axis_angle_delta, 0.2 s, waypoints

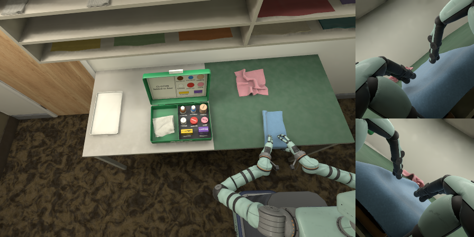R 491 -27 -6, 51 33 -79, 77 23 59, 81, tips 12 -9 104, 17 86 105, 4 88 105. L 491 50 -3, 51 -32 -79, -78 21 -59, 81, tips 12 9 104, 17 -85 106, 3 -88 105. Base. Camera 175 555 1209, 39 6 -92, -2 -100 -7

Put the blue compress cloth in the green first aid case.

right position: -0.3 -0.1 0.0; rotation: 0.34 -0.94 0.00 2.6; gripper: 7.6; thumb: 0.0 0.5 0.1; index: 0.0 0.0 0.0; middle: 0.0 -0.1 0.0
left position: -0.3 0.0 0.1; rotation: -0.28 -0.96 0.00 2.8; gripper: 7.8; thumb: 0.0 -0.5 0.2; index: 0.1 0.0 0.0; middle: 0.0 0.1 0.0
base: 0.0 0.0 0.0
